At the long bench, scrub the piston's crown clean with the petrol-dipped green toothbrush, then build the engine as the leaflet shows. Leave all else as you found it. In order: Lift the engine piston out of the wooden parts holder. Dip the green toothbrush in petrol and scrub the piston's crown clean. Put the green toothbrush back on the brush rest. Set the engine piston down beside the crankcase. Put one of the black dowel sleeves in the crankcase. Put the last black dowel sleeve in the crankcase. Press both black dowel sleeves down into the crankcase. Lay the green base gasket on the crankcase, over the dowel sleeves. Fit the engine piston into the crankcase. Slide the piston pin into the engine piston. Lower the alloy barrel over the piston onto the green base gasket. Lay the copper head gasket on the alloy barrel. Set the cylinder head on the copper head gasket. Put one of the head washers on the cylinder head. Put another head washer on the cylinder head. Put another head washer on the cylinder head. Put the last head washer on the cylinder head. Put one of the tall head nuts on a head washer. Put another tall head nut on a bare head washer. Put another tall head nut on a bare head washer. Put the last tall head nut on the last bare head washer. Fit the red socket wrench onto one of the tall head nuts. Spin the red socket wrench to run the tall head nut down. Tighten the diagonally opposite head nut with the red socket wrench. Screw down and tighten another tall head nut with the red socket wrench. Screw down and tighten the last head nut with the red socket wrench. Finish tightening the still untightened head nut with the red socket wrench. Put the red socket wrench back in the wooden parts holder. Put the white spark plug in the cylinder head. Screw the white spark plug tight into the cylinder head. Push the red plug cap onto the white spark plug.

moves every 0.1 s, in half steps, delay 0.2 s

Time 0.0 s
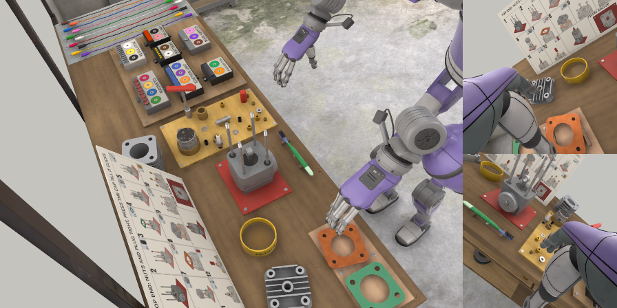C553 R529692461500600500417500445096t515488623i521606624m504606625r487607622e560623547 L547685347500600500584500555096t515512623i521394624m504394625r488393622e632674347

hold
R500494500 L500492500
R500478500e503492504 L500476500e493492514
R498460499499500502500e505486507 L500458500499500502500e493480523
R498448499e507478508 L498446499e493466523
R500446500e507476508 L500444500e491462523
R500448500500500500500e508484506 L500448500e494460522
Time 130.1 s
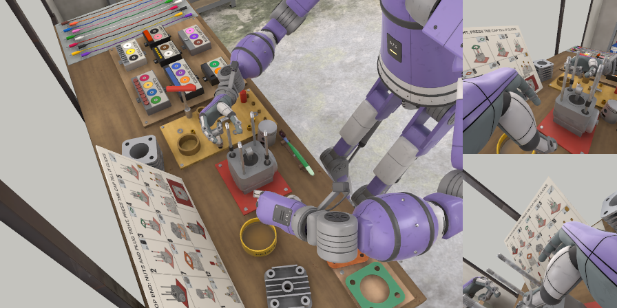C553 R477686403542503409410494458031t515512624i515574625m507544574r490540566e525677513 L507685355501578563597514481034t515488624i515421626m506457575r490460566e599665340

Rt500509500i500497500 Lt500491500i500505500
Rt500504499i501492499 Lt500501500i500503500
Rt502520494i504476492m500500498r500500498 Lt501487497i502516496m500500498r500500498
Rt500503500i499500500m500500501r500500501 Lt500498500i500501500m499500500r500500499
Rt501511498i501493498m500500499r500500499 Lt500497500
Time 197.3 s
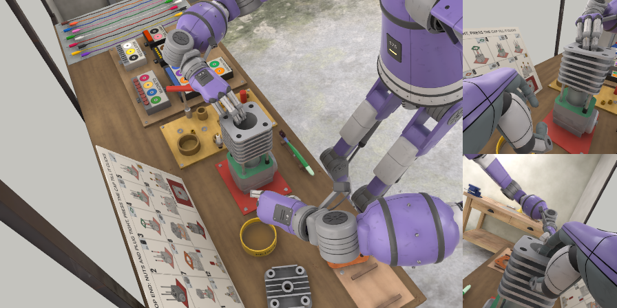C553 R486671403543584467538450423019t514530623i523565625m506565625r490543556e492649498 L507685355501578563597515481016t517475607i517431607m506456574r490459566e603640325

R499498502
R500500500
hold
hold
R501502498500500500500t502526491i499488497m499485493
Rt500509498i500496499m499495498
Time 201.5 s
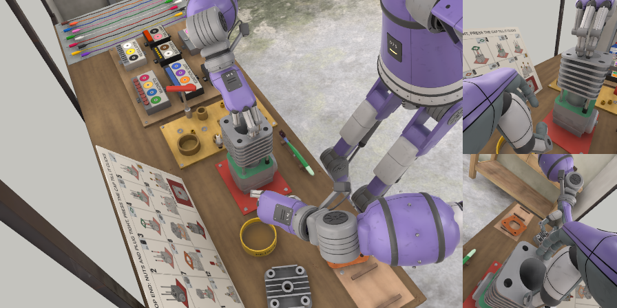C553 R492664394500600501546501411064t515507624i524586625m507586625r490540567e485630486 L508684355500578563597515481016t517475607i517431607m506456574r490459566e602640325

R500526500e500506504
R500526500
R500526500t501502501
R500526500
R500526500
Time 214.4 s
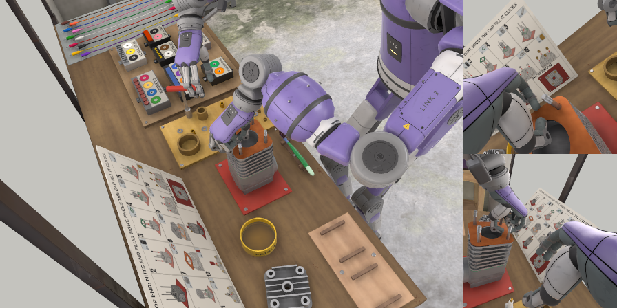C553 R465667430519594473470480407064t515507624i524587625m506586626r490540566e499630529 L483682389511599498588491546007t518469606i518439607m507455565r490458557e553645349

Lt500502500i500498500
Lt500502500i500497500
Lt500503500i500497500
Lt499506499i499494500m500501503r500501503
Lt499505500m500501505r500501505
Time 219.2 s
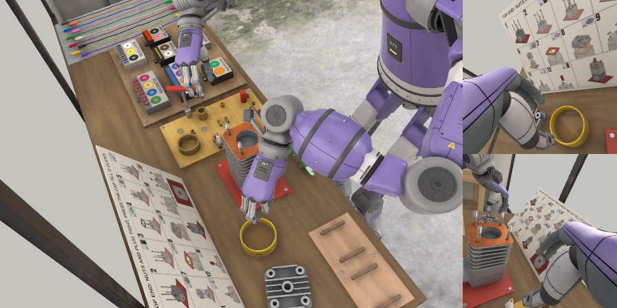C553 R465667430519594473470479407064t515507624i524587625m506586626r490540566e499630529 L500689348505600498543500590049t515484624i524422625m506420625r490460566e575648335

L535542421494464504500t500502500i500499500m501500500r500500502e534506492
L533546421496464505500e531510493
L535550421497464503500t500503500e526512495
L530546428497466503500e520510499
L529546436496468505500
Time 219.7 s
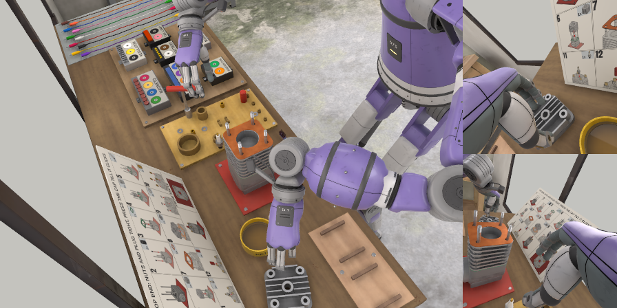C553 R465667430519594473470480407064t515507624i524587625m506586626r490540566e499630529 L509701327502600495511505599048t515484624i524422625m507421625r490460566e584650332

L521540455497476503500
L511530472497484501500
L503516488499492502500
L501506498
hold
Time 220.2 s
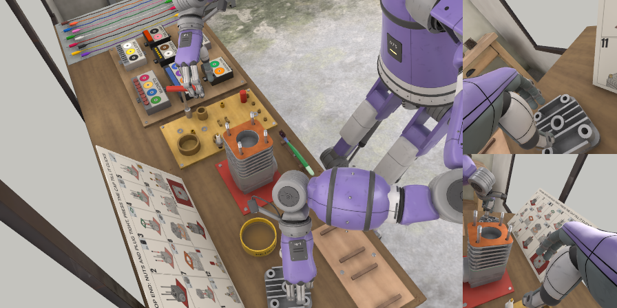C553 R465667430519594473470480407064t515507624i524587625m506586626r490540566e499630529 L514710316501600494491507599048t515484624i524422625m507421625r490460566e586653333

hold
L493510501
L486522503
L486532503
L491536501
L495532502
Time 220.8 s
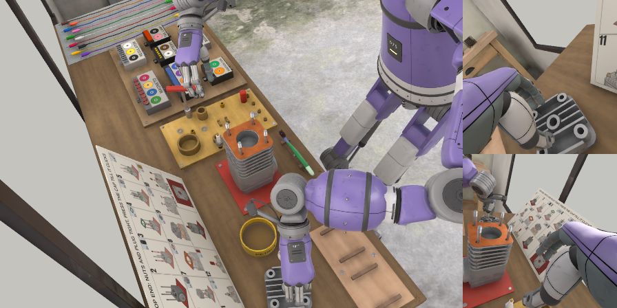C553 R465667430519594473470480407064t515507624i524587625m506586626r490540566e499630529 L512713316501600494491507599048t515484624i524422625m507421625r490460566e583654335

L497524501
L500512500
hold
hold
L500502500t500495500i500505500m499505500
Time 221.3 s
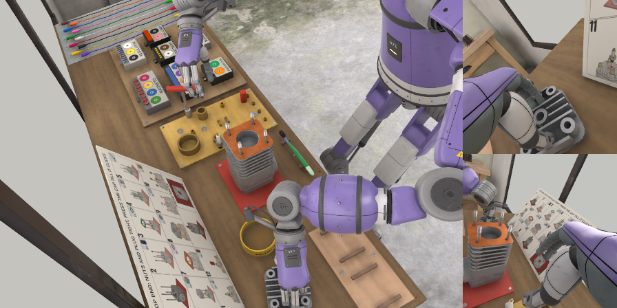C553 R465667430519594473470479407064t515507624i524587625m506586626r490540566e499630529 L511719316501600493491507599048t515484624i524422625m507421625r490460566e582656337

hold
Lt500495500i500505500m500505500
Lt500496500i500499500m500499500
Lt500499500i500501500m500501500
Lt501489498i499506499m500506498r500500498
Lt502479495i499512498m500512497r500500497
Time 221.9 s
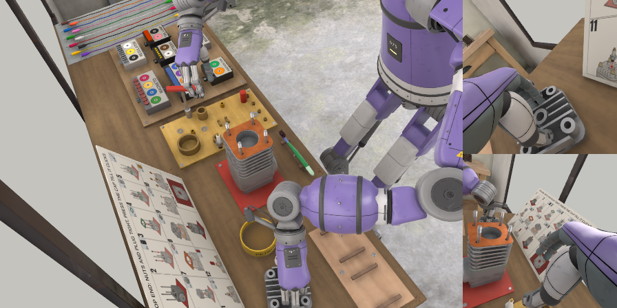C553 R465667430519594473470480407064t515507624i524587625m506586626r490540566e499630529 L511719316501600493491507599038t515478624i523425625m506425625r490460565e582657337

Lt502473492i499516497m499515496
Lm499514496r500500497
Lt502473491i498516496m499515495r500500497
L500492500
L500478500r500500497
L498464499
L500458500t503472492i499515497m500514496r500499497e502480486
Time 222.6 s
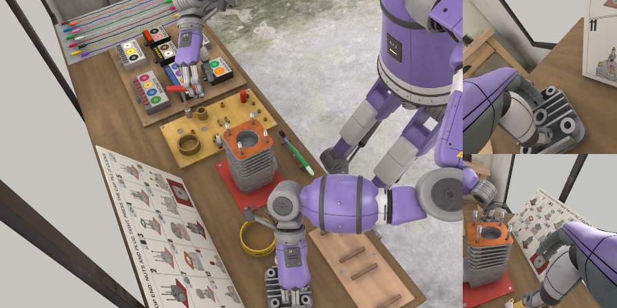C553 R465667430519594473470480407064t515507624i524587625m506586626r490540566e499630529 L511718316501600494491506599037t515478624i523427625m506427625r490460561e583656337

L499454502500506500500
L500452504500516500500
L498454510500528500500r500499498
L496454516500534500500
L496452520500536500500
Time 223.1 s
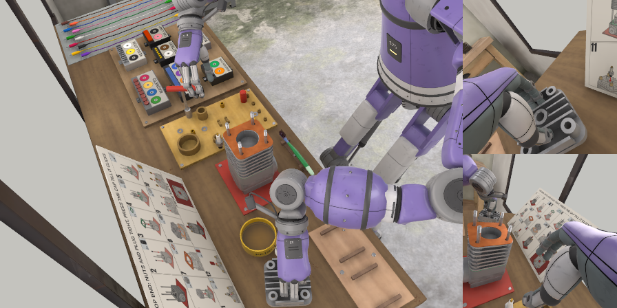C553 R465667430519594473470479407064t515507624i524587625m506586626r490540566e499630529 L511706317500600493503507600037t515479624i523427625m506427625r490458557e586651332

L495454524500538500500
L494456526500540500500
L493458527500538500500
L494458530500538500500e519472484
L493460532500538500500e517472485
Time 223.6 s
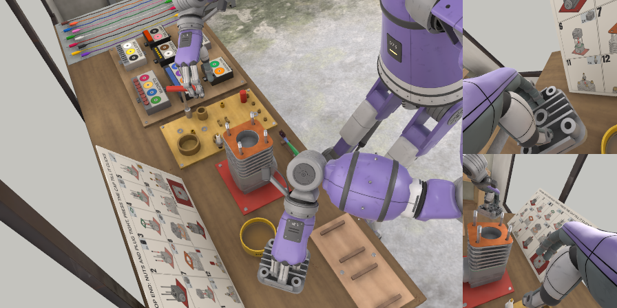C553 R465667430519594473470479407064t515507624i524587625m506586626r490540566e499630529 L509695324498600493537507593037t515479624i524427625m506427625r490458556e593645328

L493460534500538500500
L491460533502538501500
L491462533502538501500
L493464534500538500500
L492464536500538500500
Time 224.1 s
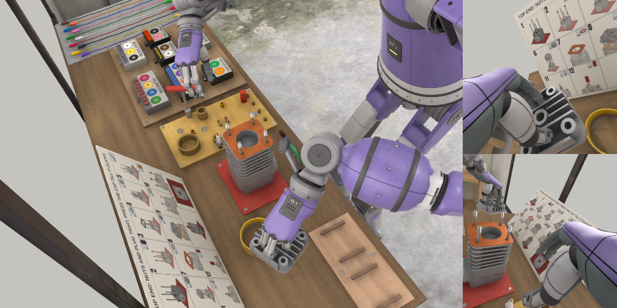C553 R465667430519594473470480407064t515507624i524587625m506586626r490540566e499630529 L507685333495600495567507574037t515479624i523427625m506427625r490458556e597639325

L491466537500538500500
L491466537500538500500
L491466537500538500500
L491468537502538501500
L490470539503538499500e498482495
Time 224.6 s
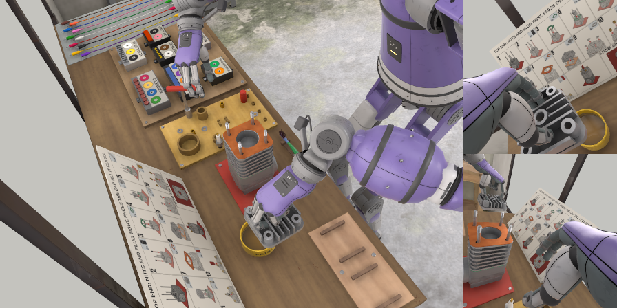C553 R465667430519594473470480407064t515507624i524587625m506586626r490540566e499630529 L505676343494600496589507545037t515479624i524427625m506427625r490458556e598635323

L489470541500538500500e493482497
L490472539500536500500e490486498
L491472542500538500500
L489472543500538500500
L489472543502538501500
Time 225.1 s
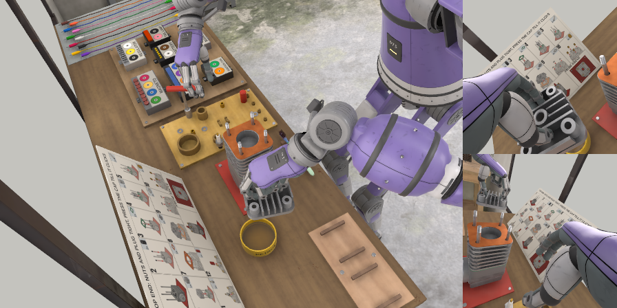C553 R465667430519594473470480407064t515507624i524587625m506586626r490540566e499630529 L502669353493600499599507511037t515479624i524427625m506427625r490458556e596631323

L489474543502538501500
L491476544500538500500
L489478543500540500500
L489480543500538500500
L488480545500538500500
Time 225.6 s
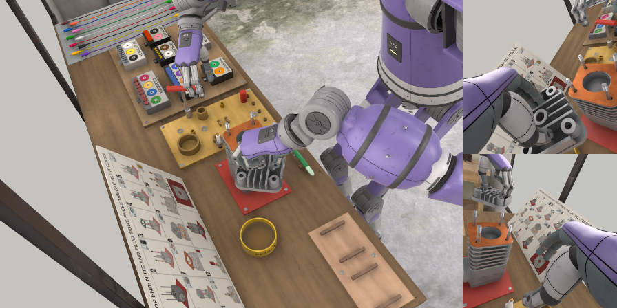C553 R465667430519594473470480407064t515507624i524587625m506586626r490540566e499630529 L499663365493600501597507475037t515479624i524427625m506427625r490458556e590630323

L489480547500538500500
L489482547500538500500
L489484547500538500500
L487488547501538498500
L487490547503538499500t501471491r500499500e455496516
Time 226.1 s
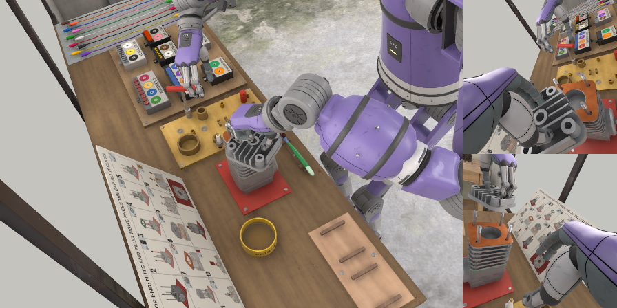C553 R465667430519595473470480407064t515507624i524587625m506586626r490540566e499630529 L496658378494600503582507443037t515479624i524427625m506427625r490458556e580630326

L489492547502538501500
L488498549500538500500
L489502547500538500500
L491508537500532500500
L494510526499524502500
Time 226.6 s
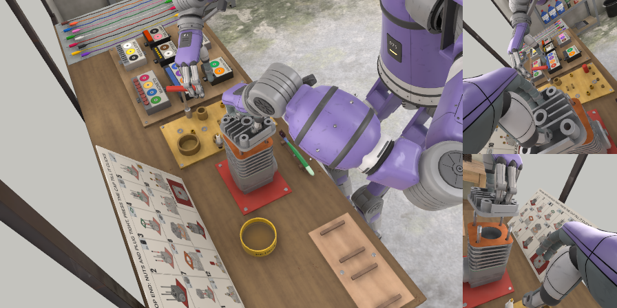C553 R465667430519594473470480407064t515507624i524587625m506586626r490540566e499630529 L493658391496600506557507418037t514478624i524427625m506427625r490457556e568631332

L496508514499516502500
hold
L500500500t503471491
hold
L500498500
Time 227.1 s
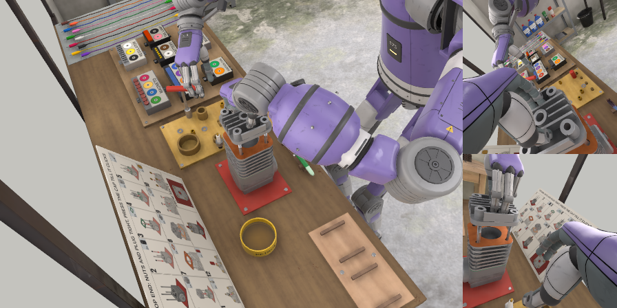C553 R465667430519594473470480407064t515507624i524587625m506586626r490540566e499630529 L492660394496600506546507411037t514478624i524427625m506427625r490457556e564632334

L500500500501498498500
L500508500501496498500
L502510501
hold
L500498500t504471491
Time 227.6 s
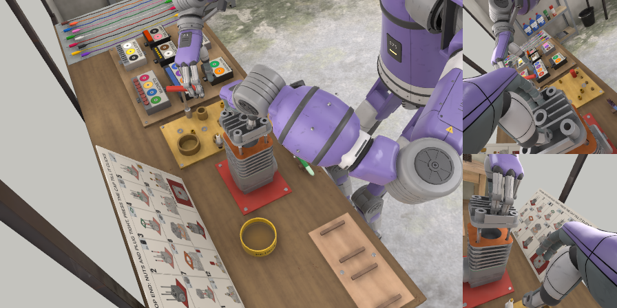C553 R465667430519594473470480407064t515507624i524587625m506586626r490540566e499630529 L492662394497600506547507412037t514478624i524427625m506427625r490457556e564633334

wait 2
L500498500
hold
L500500500
L500502500
L500502500
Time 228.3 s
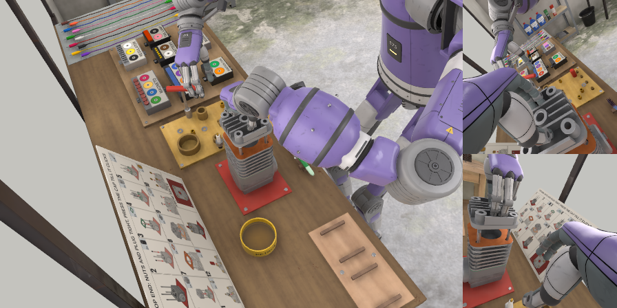C553 R465667430519594473470480407064t515507624i524587625m506586626r490540566e499630529 L492662394497600506547507412037t515479624i524427626m506427625r490457556e564633334

L500502500
L500504500
L500506500
hold
hold
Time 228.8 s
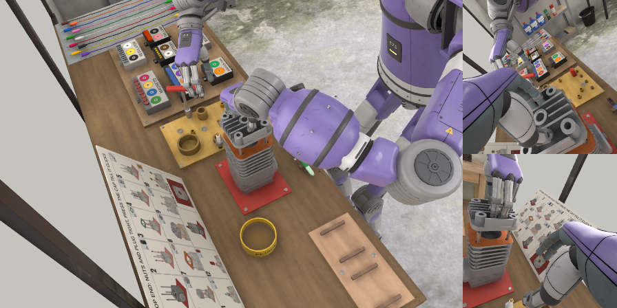C553 R465667430519594473470480407064t515507624i524587625m506586626r490540566e499630529 L492663394497600506547507412037t515479624i524427626m506427625r490457556e565634334

L502498501
hold
L500500500
L500508500
L500518500
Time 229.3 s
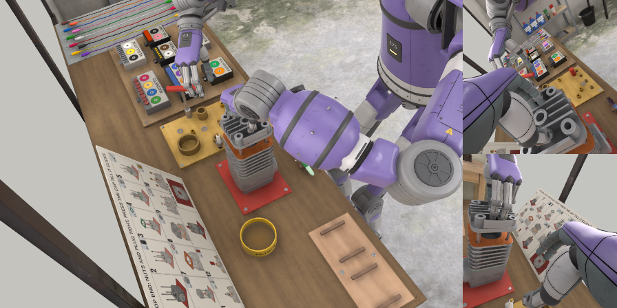C553 R465667430519594473470480407064t515507624i524587625m506586626r490540566e499630529 L492664394497600506547507412037t515479624i524427626m506427625r490457556e565634334

L500530500
L500536500
L502532501
L502524501
L500510500
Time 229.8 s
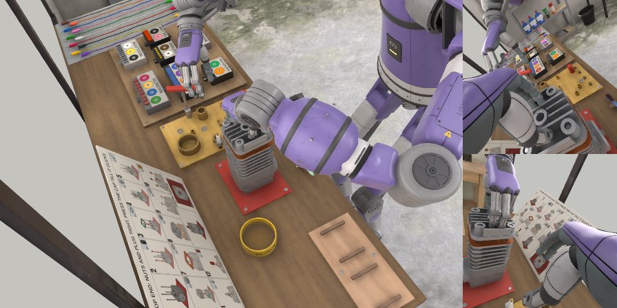C553 R465667430519594473470480407064t515507624i524587625m506586626r490540566e499630529 L492671394497600506547507412037t515479624i524427625m506427625r490457556e566639335

hold
hold
Ri500501500m500499499
Rt500496501i498506501m499488496
Rt500489500i495512500m499470482
Rt500484499i493516499m499463464
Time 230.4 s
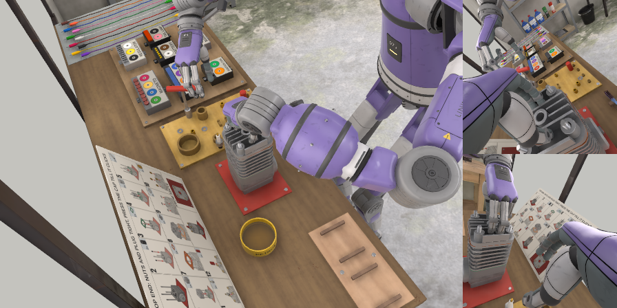C553 R465667430519594473470480407064t515507624i524587625m506585625r490540566e499630529 L492673394497600506547507412037t515479624i524427625m506427625r490457556e566639335

Rt500485498i493512498m501472460
Ri498507498m501487472
Ri498502499
Rm500499493
Rm500500495
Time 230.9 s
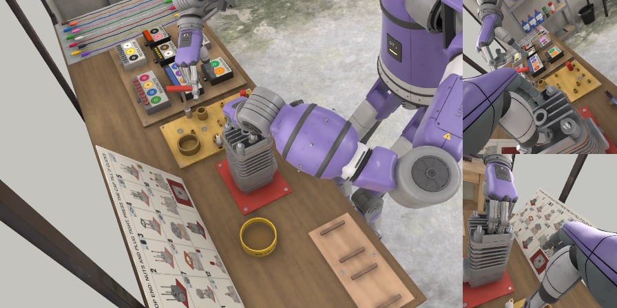C553 R465667430519594473470480407071t515488623i516604624m506544580r490540566e499630529 L492673394497600506547507412037t515479624i524427625m506427625r490457556e566639335

Rt500506502i500495501 L500502500t501485497i500507499m500507498
Rt500511502i500489501 Lt500501500i500501500m500501500
Rt500511501i500489500 Li500499500m500499500
Rt500511500 Lt500501500i500498500m500498500
Rt500509496i500493490 Lt500501500i500498500m500497500
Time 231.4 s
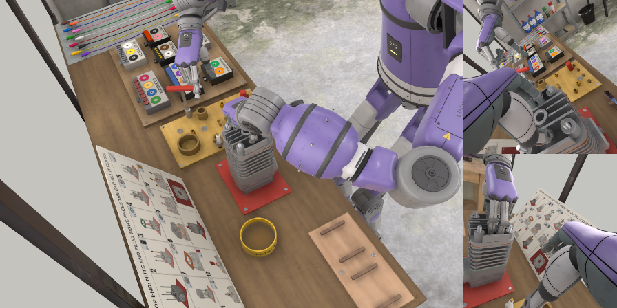C553 R465667430519594473470479407058t515495625i515594627m506543574r490540566e499630529 L492673394497600506548507412039t515480624i524427626m506427626r490457556e566639335

Rt500510491i501489483 Lt500502500i500497500m500497500
Rt501512483i501489484 Lt500505500i500496500m500494500r500501504
Rt501509486i501490491 Lt500504500m500493500r500501505
Rt501510490i501490497 Li500499500m500493500r500501505
Rt501510496i501494499 Lm500493500r500501505
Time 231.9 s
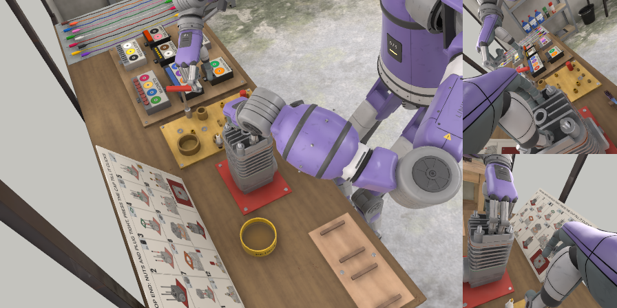C553 R465667430519594473470480407032t516513612i516578609m506543574r490540566e499630529 L492674394497600506548507412046t515484624i524422626m506424625r490458558e566639335

Rt501508499i501495500 L499502502r500501504
Rt500502500i500497500 Lr500501504
hold
Rt499500500 Lm500495501
Rt500503500
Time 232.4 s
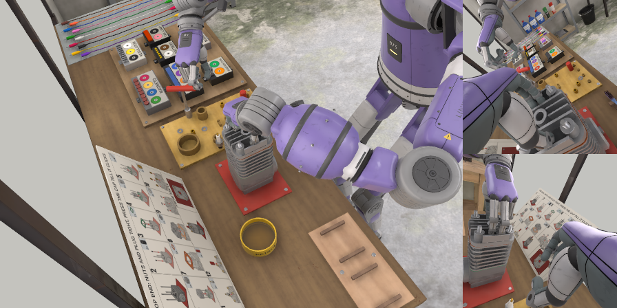C553 R465667430519594473470480407017t517523607i517568608m506543574r490540566e499630529 L492673394497600506548507412048t515484624i524422626m506421624r490459565e566639335

Rt500501500i500498500
Rt501505498i501493498m500500498r500501498 Lt501502500
Rt500501500i500499500m500501500r501500500 Lm500495502
R502508501502500501500t501506498i501496498m500500499r500500498
R506522502503500503500t500500501i499503501m500500501r500500501
R510544506507502505500 L499494502498500499500t500503500
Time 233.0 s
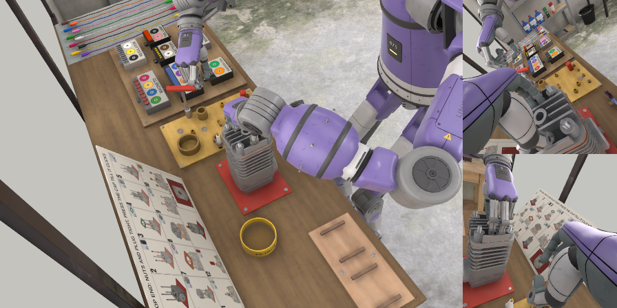C553 R465667430519595473470480407012t517527606i518564607m506544573r490540566e499630529 L492673394497600506548507412048t515484624i524422626m506420625r490459566e567639335

R517568511510502508500 L499480502e495482496
R525588513513502510500 L500462500500498500500t500502500
R529602514514502512500 L500446494503496497500t500499500m500502499
R531608513516502513500 L505454478509492493500m500505499
R531614513518502514500e506526496 L511470457515484489500m500505499
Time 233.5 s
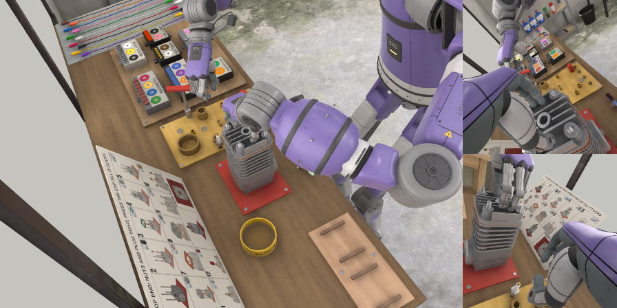C553 R469684433512598481470486406012t517527606i517567608m506543574r490540566e502634531 L492668394497600506548507413053t515486624i524422626m506416627r490459566e566635334

R528606511516502513500 L517492442519478484500
R522592509514502512500 L520502437522476483500
R517574507511500509500 L519510434522476483500
R507550505508500508500 L518514436522476483500
R501528503 L519514439521476485500
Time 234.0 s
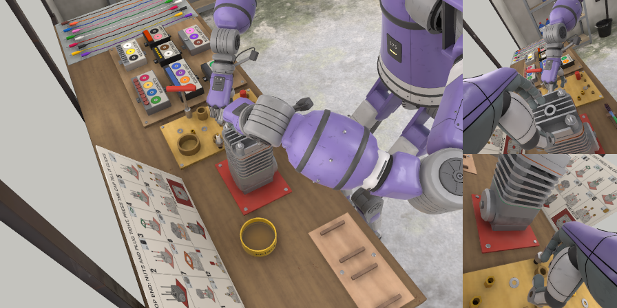C553 R476712436500600496469496405012t517527606i517567608m506543574r490540566e504642529 L496663382506597523564514424049t515485624i524422626m506421625r490459566e576636329

R502512501 L519516439519478484500e542502487
L520516437520478482500e537500489
L519516439522476483500e535504493
L521516439521476485500e535506495
L521516439519478484500e530504495
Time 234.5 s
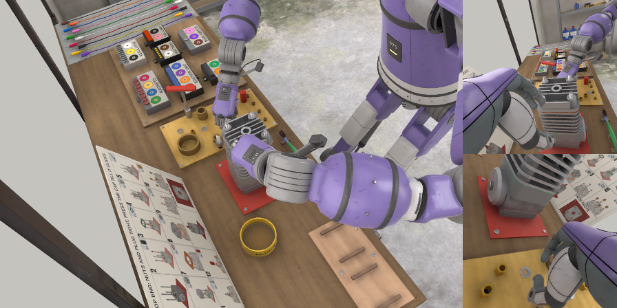C553 R477717437498600498469497405012t517527606i517567608m506543574r490540566e504644528 L501666365513589544581516444049t515485624i524422626m506421625r490459566e587638326

L518516447519482486500e523504497
L512510462513486490500
L508504475507490494500
hold
hold
